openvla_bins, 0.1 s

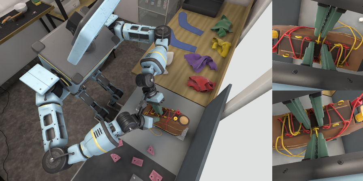R 110 154 758, 74 7 67, 67 7 -74, 3. L 126 118 769, 40 81 44, -66 -7 74, 17. Base. Camera 876, -4 -49 -87

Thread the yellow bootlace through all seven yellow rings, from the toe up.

129 127 129 128 128 128 0 128 128 128 128 128 128 39 128 128 128
